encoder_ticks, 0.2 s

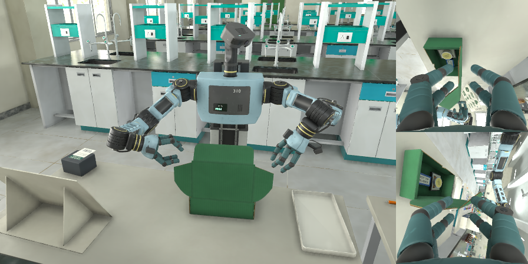R joints 63 30 -32 52 116 -111 -85, 531 -173 264, -32 87 -37, -18 32 93, 30, tips 18 -23 131, 19 23 131, -19 23 131, -19 -23 131. L joints 81 45 -62 76 105 -94 -148, 554 193 257, -1 -50 -87, 100 -1 0, 30, tips 18 23 131, 19 -23 131, -19 -23 131, -19 23 131. Torso joints 668. Base. Camera 1485 40 771, -91 -13 -40, -14 99 -1
2769,2392,1684,2636,3366,783,1078,30,18,-23,131,19,23,131,-19,23,131,-19,-23,131,2973,2558,1337,2908,3238,979,366,30,18,23,131,19,-23,131,-19,-23,131,-19,23,131,668,0,0,2048

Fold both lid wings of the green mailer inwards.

2806,2385,1664,2627,3310,759,963,31,18,-23,131,19,24,131,-19,23,131,-19,-23,131,2973,2558,1337,2909,3238,979,366,30,18,23,132,19,-23,131,-19,-23,131,-19,23,131,668,0,0,2048
